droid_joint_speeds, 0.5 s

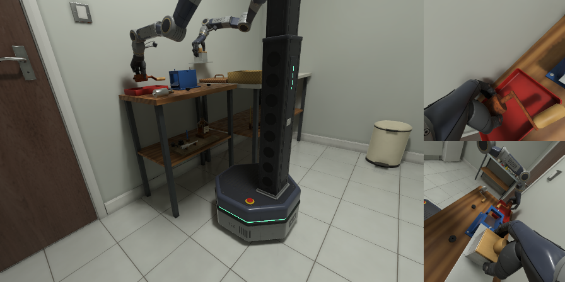R joints 30 68 -63 46 92 -87 -81, 590 -186 1017, 0 0 -100, 0 100 0, 50, tips 15 12 124, 24 77 125, 6 77 125, -10 43 56, -22 42 50. L joints 15 49 -19 40 21 -62 -14, 664 258 897, -17 1 -99, -97 15 17, 36, tips 15 -27 124, 24 -77 125, 6 -78 125, -10 -43 56, -22 -42 51. Torso joints 702. Base. Camera -515 916 950, 64 -67 -37, -74 -67 -6

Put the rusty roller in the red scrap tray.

[0.00, 0.00, 0.00, 0.00, 0.00, 0.00, 0.00, 0.63, 0.000, 0.000, 0.000, 0.000, 0.000, 0.000, 0.000, 0.000, 0.000, 0.000, 0.000, 0.000, 0.000, 0.000, 0.000, -0.03, 0.10, 0.01, -0.29, -0.12, 0.15, 0.25, 0.78, 0.000, 0.000, 0.000, 0.000, 0.000, 0.000, 0.000, 0.000, 0.000, 0.000, 0.000, 0.000, 0.000, 0.000, 0.000, 0.000, 0.000, 0.000, 0.000]
